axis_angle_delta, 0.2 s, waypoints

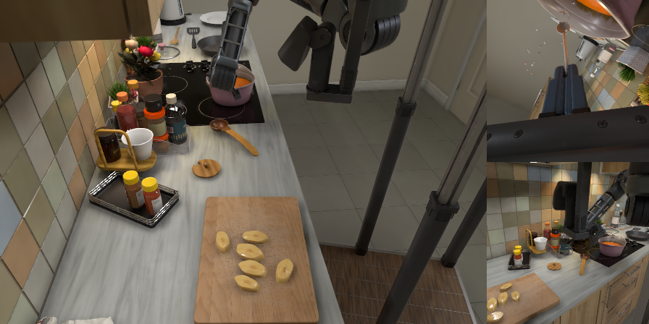R 744 -228 1081, 21 -95 -24, 71 32 -63, 4. Camera 461 970 1604, 14 -78 -62, -98 -17 0

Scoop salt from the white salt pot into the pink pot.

position: -2.0 -0.2 0.1; rotation: 0.11 -0.97 -0.21 30.9; gripper: 0.0
